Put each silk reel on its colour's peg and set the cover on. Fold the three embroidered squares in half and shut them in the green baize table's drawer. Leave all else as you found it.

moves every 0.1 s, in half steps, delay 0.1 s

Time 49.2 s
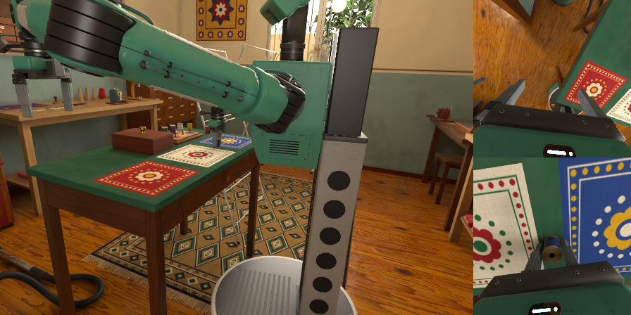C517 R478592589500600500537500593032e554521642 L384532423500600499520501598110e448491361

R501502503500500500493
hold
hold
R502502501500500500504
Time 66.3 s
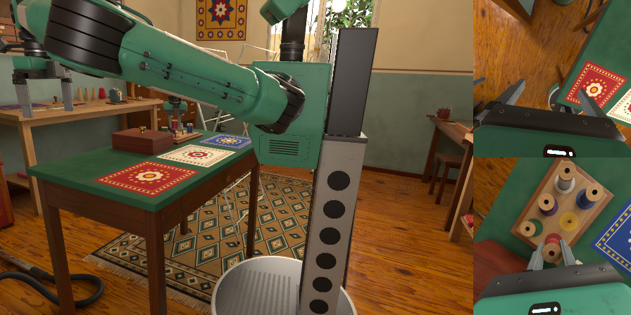C517 R421576610491597523593500536033e512516635 L384532423500600499520501598110e448491360

R504512502
R502512501
R502512501
R502512501
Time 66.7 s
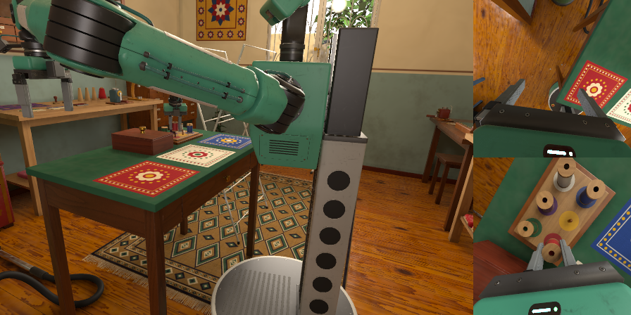C517 R421578610491597523594500535033e512517635 L384532423500600499520501598110e448491360

R502512501
R502512501
R504512502
R504512502
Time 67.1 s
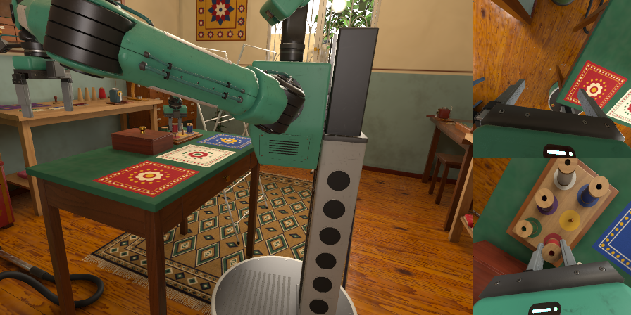C517 R421580610491597523594500535033e512518635 L384532423500600499520501598110e448491360

R502512501
R502512501
R502512501
R502512501
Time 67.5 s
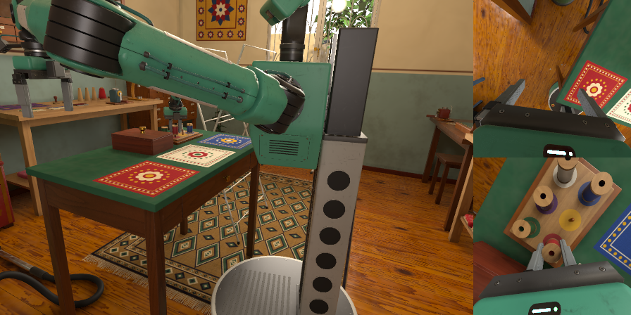C517 R421583609491597523594500535033e512519635 L384532423500600499520501598110e448491360

R501512503
R501512503
R502512501
R502512501
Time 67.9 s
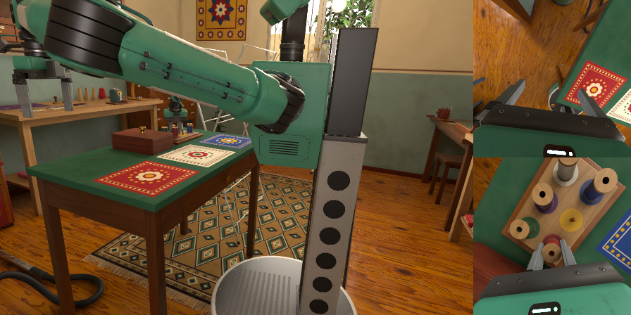C517 R421585609491597523594500535033e512519635 L384532423500600499520501598110e448491360

R502510501
R504510502e481494493
R504508502e480492490
R502502501e483502494
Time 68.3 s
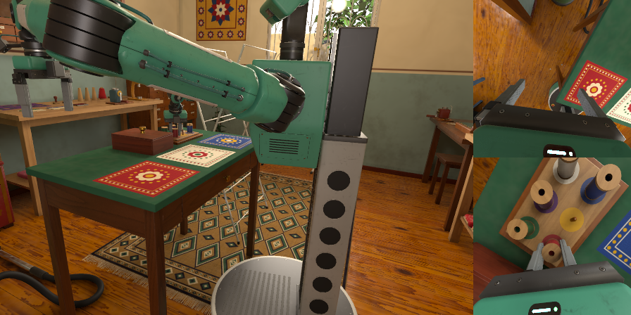C517 R421586609491597523594500535033e511519635 L384532423500600499520501598110e448490360

Re484502492
hold
hold
hold
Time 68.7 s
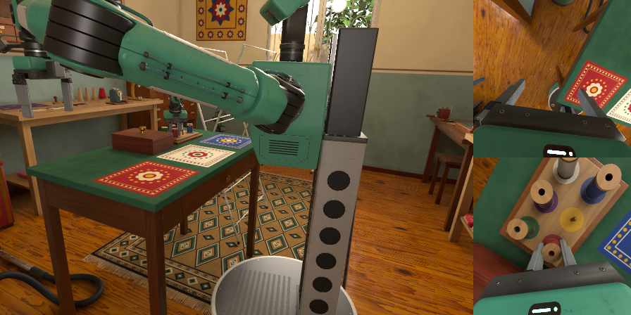C517 R421586609491597523594500535033e511519635 L384532423500600499520501598110e448491360

hold
R503502504500500500520
hold
hold
hold
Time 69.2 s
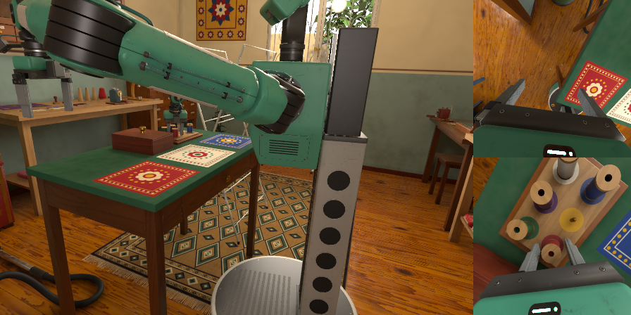C517 R421586610491597523594500535053e512519635 L384532423500600499520501598110e448491360

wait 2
R502498501
R502492501
R502482501
R502468501
R502456501
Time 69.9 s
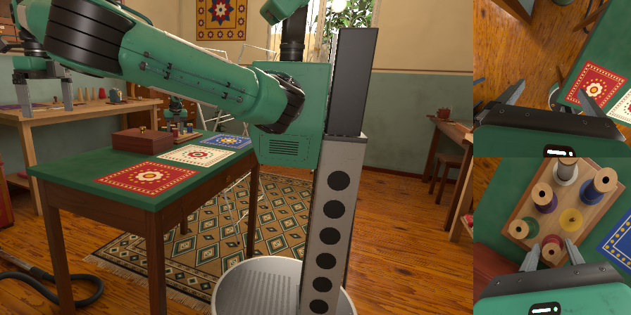C517 R421583609491597523594500535053e512518635 L384532423500600499520501598110e448491360

R502450501
R504458502
R501478503
hold
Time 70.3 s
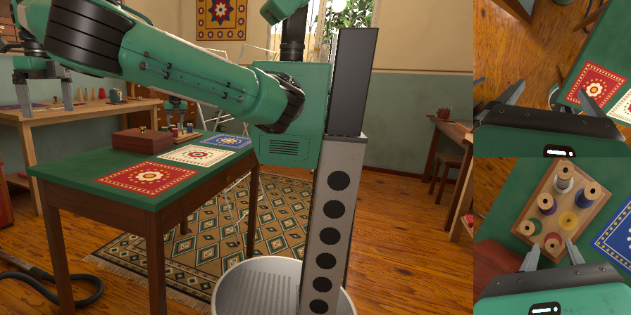C517 R421573609491597523594500535053e513515635 L384532423500600499520501598110e448491360

R502502501
hold
R504498506
R504492520
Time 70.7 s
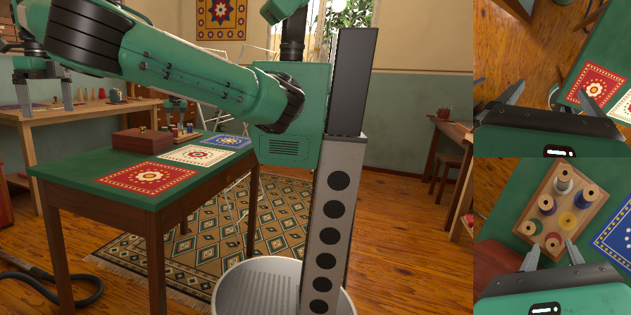C517 R421573610491597523594500535053e513515635 L384532423500600499520501598110e448491360

R505488536 L504500502
R505490554
R508496569500500500503
R510500579
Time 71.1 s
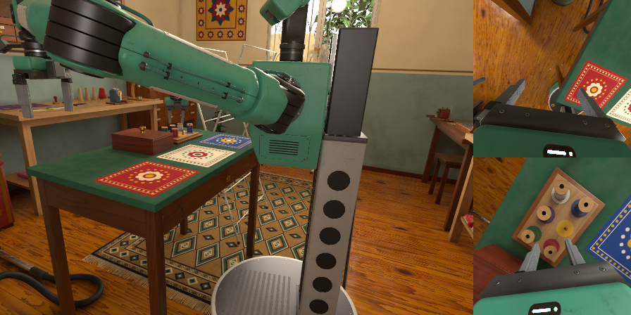C517 R422570619491597523594500535053e517515637 L384532423500600499520501598110e448491360

R510502583
R509502585
R509504585
R511504586
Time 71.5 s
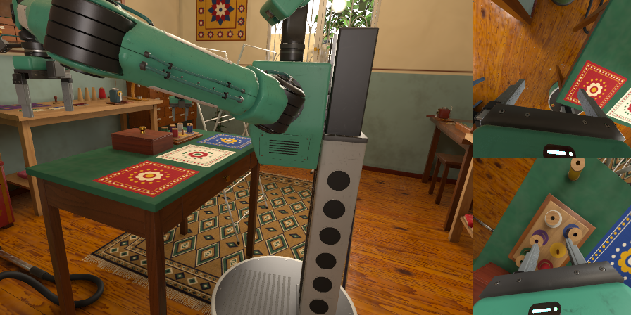C517 R424570637491597523593500535056e522516638 L384532423500600499520501598110e448491360

R509502585e498490499
R509502585500498500503
R512502584
R511504586
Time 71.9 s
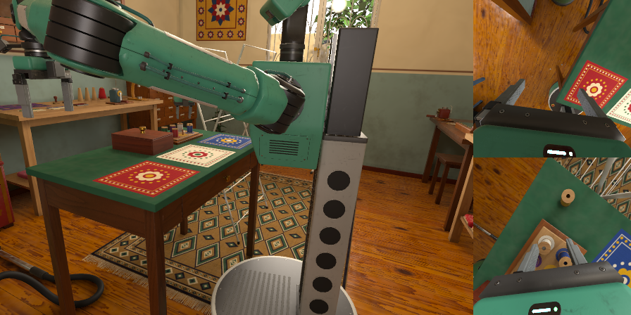C517 R426570656491597523593500536059e524516639 L384532423500600499520501598110e448491360

R509504585
R510506583
R508512578
R507524562
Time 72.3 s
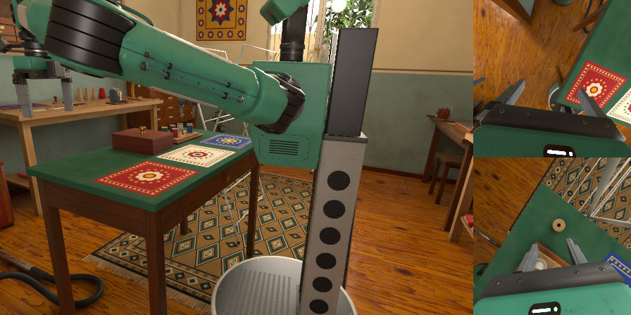C517 R428571674491597522593500536059e522517638 L384532423500600499520501598110e448491360

R505532540
R503532521
R502524510
R503514504
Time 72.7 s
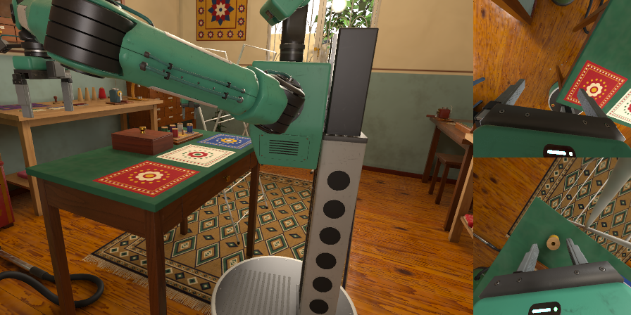C517 R429577682491597523593500536059e520520638 L384532423500600499520501598110e448491360

R502508501
hold
hold
R501502503
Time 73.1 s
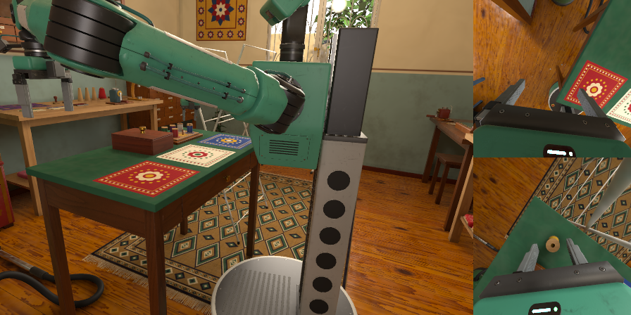C517 R429578682491597523593500536059e520520638 L384532423500600499520501598110e448491360

hold
R501504503
R501512503
R501524503
R501538503
R501546503
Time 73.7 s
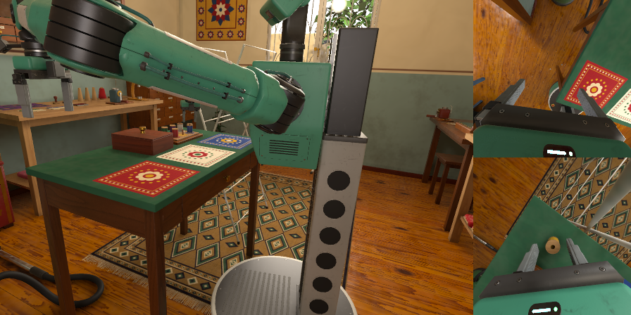C517 R429583682491597523593500536059e520522638 L384532423500600499520501598110e448491360

R501548503
R502542501
R502530501
R502518501
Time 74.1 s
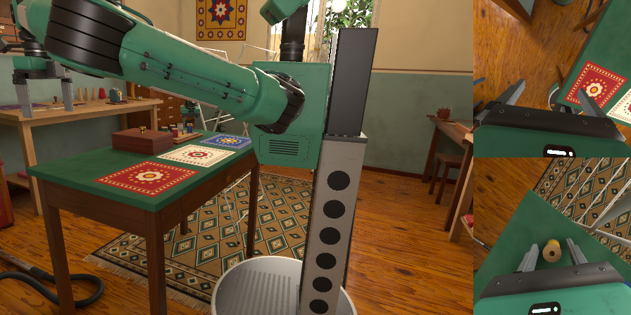C517 R429591682491597523593500536059e519525637 L384532423500600499520501598110e448491360

R501508503
hold
hold
R499502502500500500493
hold
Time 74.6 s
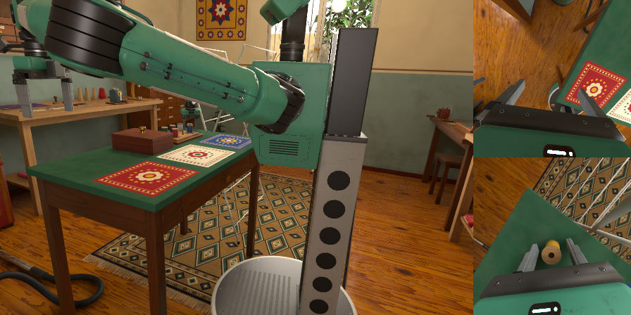C517 R429592682491597523593500536059e519525637 L384532423500600499520501598110e448491360

R502502501500500500493
hold
R501504503499500502493
hold
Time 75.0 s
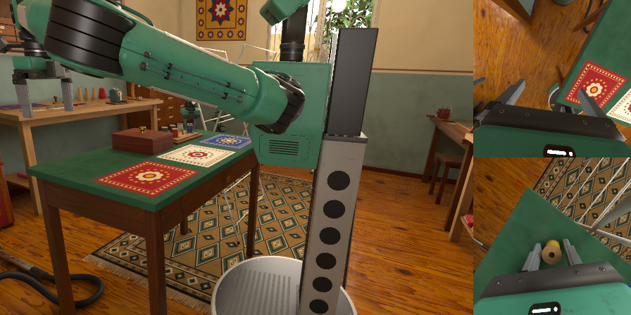C517 R429592682491597523593500536038e519525637 L384532423500600499520501598110e448491360

R501502503500500500493
hold
R502502501500500500493
hold
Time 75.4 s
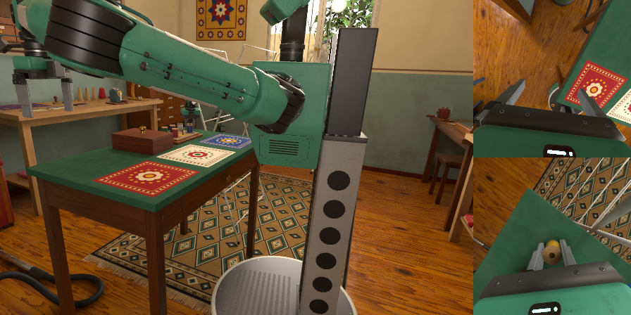C517 R429592682491597523593500536032e519525637 L384532423500600499520501598110e448491360

hold
R501502503500500500504
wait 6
R499504502
hold
hold
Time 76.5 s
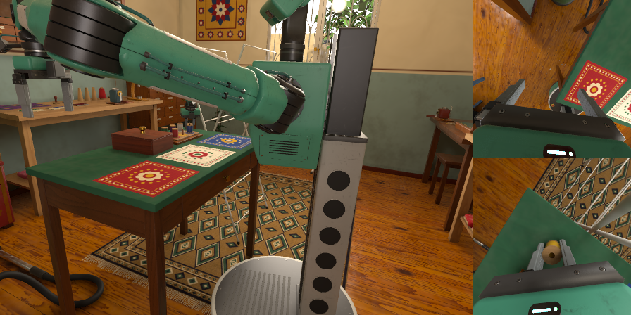C517 R429592682491597523593500536032e519525637 L384532423500600499520501598110e448491360

hold
R502486501
R502466501
R501446503e501468503
R502434501
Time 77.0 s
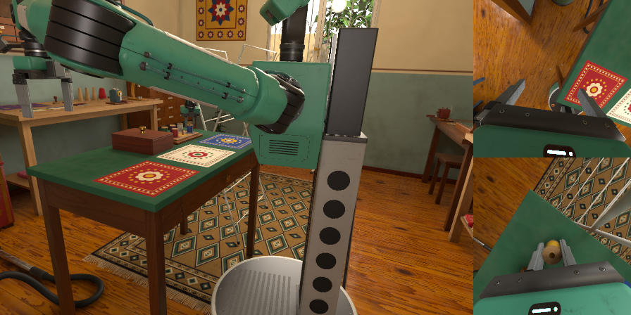C517 R429587682491597523593500536032e520522638 L384532423500600499520501598110e448491360

R502426492
R502426479
R502442454
R501464429
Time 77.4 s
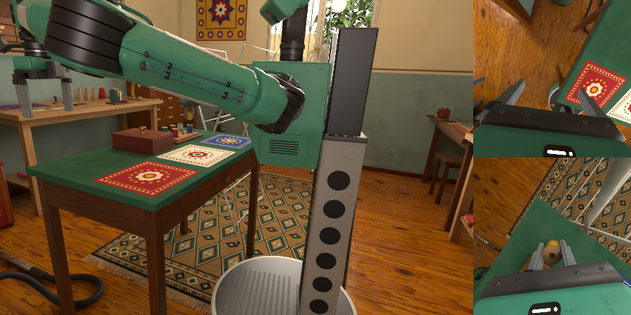C517 R429570678491597523593500536032e523517639 L384532423500600499520501598110e448491360

R500484418
R500498415
R500502413497500501500
R500502413
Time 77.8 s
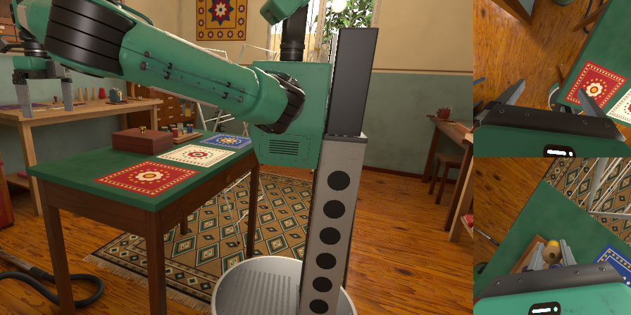C517 R428567659491597524593500536032e527516639 L384532423500600499520501598110e448491360

R503504412e488486496
R501504411e480486495
R500504413
R500512418
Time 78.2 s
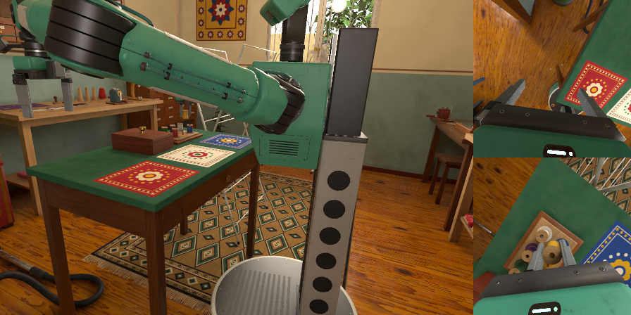C517 R428567639491597523593500536032e526515639 L384532423500600499520501598110e448491360

R501524434
R502534452
R500536473
R500530491
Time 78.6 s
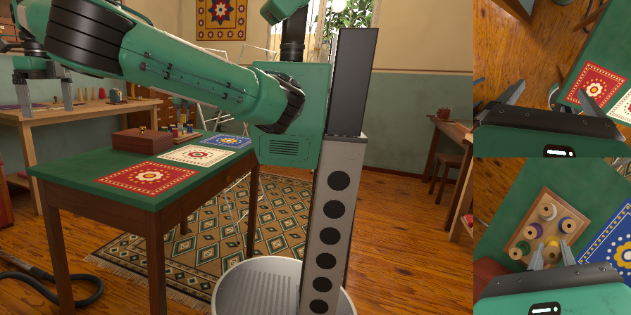C517 R428572626491597523593500536032e524516639 L384532423500600499520501598110e448491360

R503518499
R502510501
hold
hold
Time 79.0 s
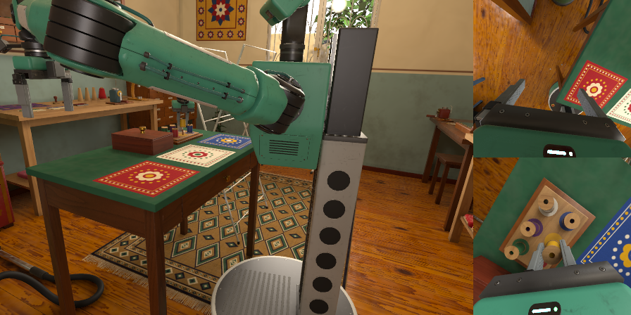C517 R428575625491597523593500536032e524517639 L384532423500600499520501598110e448491360

hold
R503504504
R503508504
R503510504
R503512504
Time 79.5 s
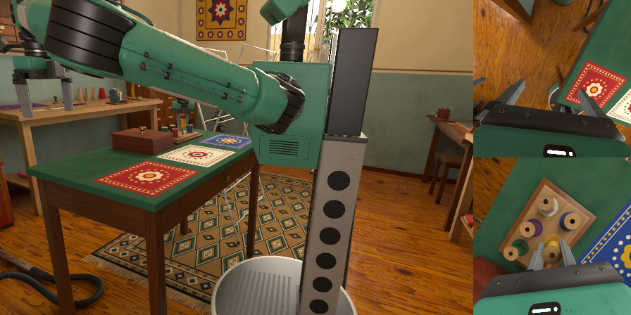C517 R428576625491597523593500536032e524518639 L384532423500600499520501598110e448491360

R501512503
R501512503
R501512503
R502512501
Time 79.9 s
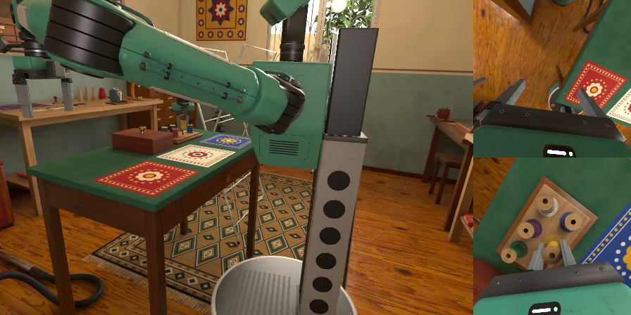C517 R428579626491597523593500536032e523518639 L384532423500600499520501598110e448491360

R502512501
R502514501
R502512501
R501512503
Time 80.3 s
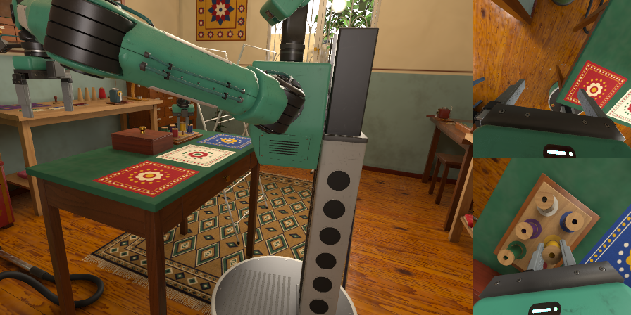C517 R428581626491597523593500536032e523519639 L384532423500600499520501598110e448491360

R501512503
R502512501
R502512501
R504512502
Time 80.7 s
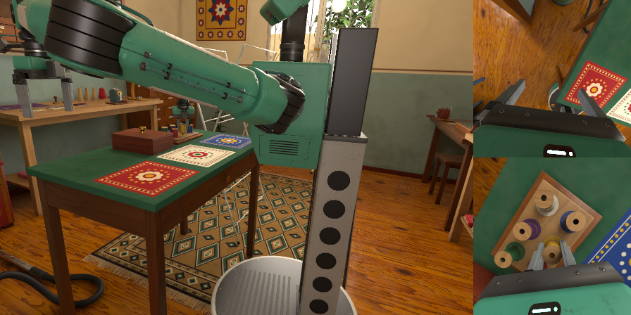C517 R428583626491597523593500536032e523520639 L384532423500600499520501598110e448491360

R504512502
R501514503
R501512503
R502510501
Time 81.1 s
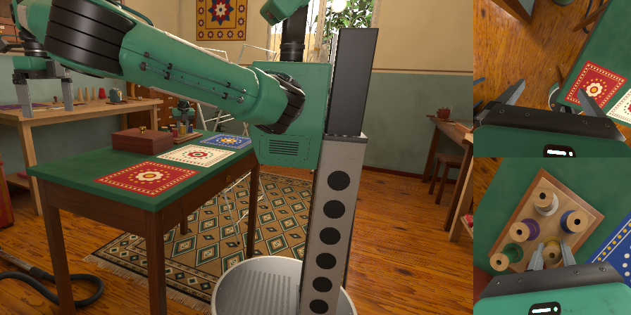C517 R428586626491597523593500536032e523520639 L384532423500600499520501598110e448491360

R502510501
R502510501
R502502501
hold
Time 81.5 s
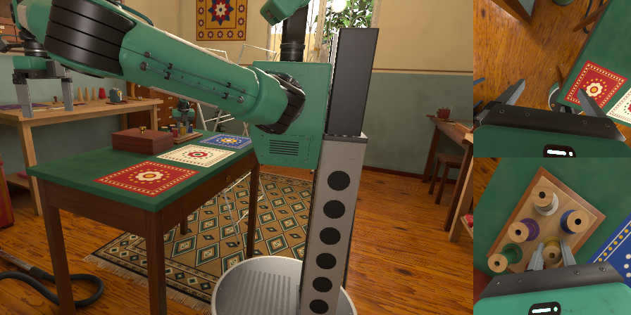C517 R428586626491597523593500536032e523521639 L384532423500600499520501598110e448491360

hold
hold
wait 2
R501502503500500500521
hold
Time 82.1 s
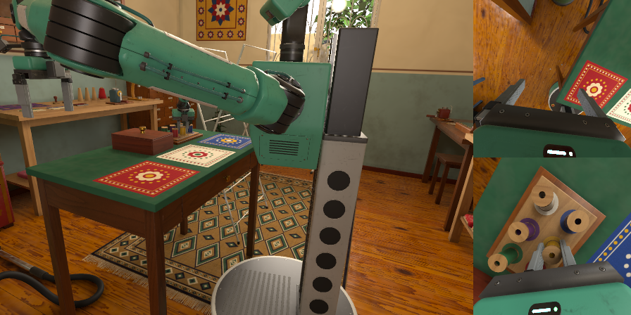C517 R428586626491597523593500536041e523521639 L384532423500600499520501598110e448491360

R502502501
hold
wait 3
R502496501
R502488501
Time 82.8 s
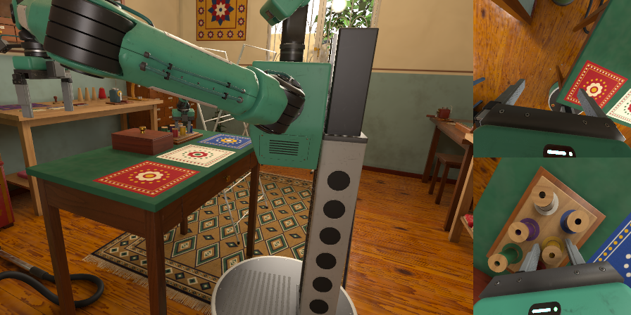C517 R428586626491597523593500536053e523520639 L384532423500600499520501598110e448491360

R502476501
R501464503
R501454503
R504450502
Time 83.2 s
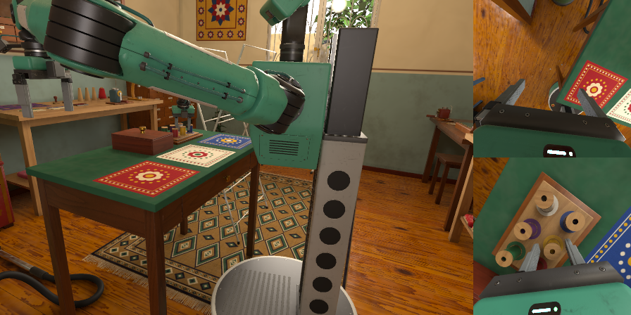C517 R428579626491597523593500536053e523518639 L384532423500600499520501598110e448491360

R502464501
hold
hold
R496486494498496499500
